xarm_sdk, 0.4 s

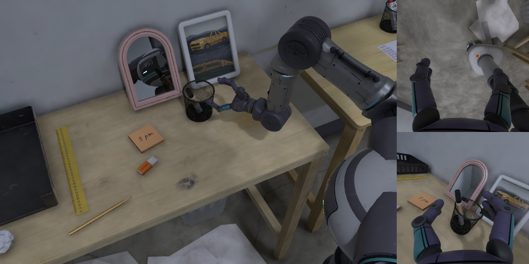R 432 -278 166, 97 -22 -5, -18 -90 39, 54, tips 0 -33 96, 8 32 97, -8 32 97. L 281 289 121, 0 0 -100, 0 -100 0, 83, tips 0 50 96, 8 -49 97, -8 -49 97. Camera 202 435 882, 24 -60 -76, -94 -35 -2
right.set_servo_cartesian([431.8, -278.4, 165.8, 97.9, -66.8, 69.8])
right.set_gripper_position(551)
right.move_thumb(0.0, -33.0, 96.2)
right.move_index(7.6, 32.2, 97.3)
right.move_middle(-7.6, 32.3, 97.2)
left.set_servo_cartesian([281.5, 289.2, 121.1, -180.0, 0.0, 0.0])
left.set_gripper_position(850)
left.move_thumb(0.0, 50.0, 96.0)
left.move_index(7.6, -49.4, 96.7)
left.move_middle(-7.6, -49.4, 96.7)

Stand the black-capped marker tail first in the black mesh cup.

right.set_servo_cartesian([427.6, -277.5, 169.5, 97.8, -66.8, 70.0])
right.set_gripper_position(556)
right.move_thumb(0.0, -33.2, 96.1)
right.move_index(7.6, 32.5, 97.3)
right.move_middle(-7.6, 32.7, 97.2)
left.set_servo_cartesian([281.5, 289.3, 121.1, -180.0, 0.0, 0.0])
